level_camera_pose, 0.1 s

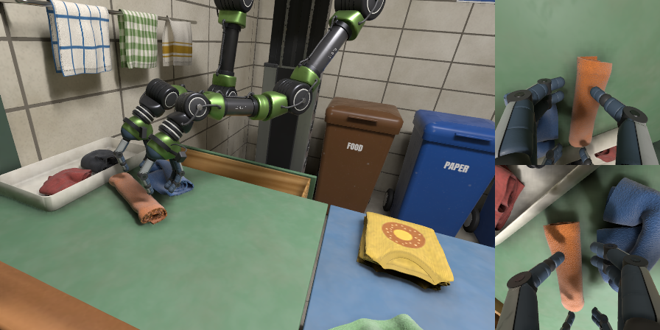R -314 397 776, -11 99 -11, 72 15 68, 38, tips 0 -28 146, 12 27 147, -12 27 146. L -205 397 658, -10 99 -11, -72 -15 -68, 38, tips 0 28 146, 12 -27 147, -12 -27 146. Base. Camera 1273, 4 43 90, 100 -8 0
R421599444489599489572515568038t500500500i500500500m500500500 L449599415490599489428485432038t500500500i500500500m500500500 B500500500

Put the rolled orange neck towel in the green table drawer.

R420601443490599490572514568038 L447601414490599490428486432038t500499500
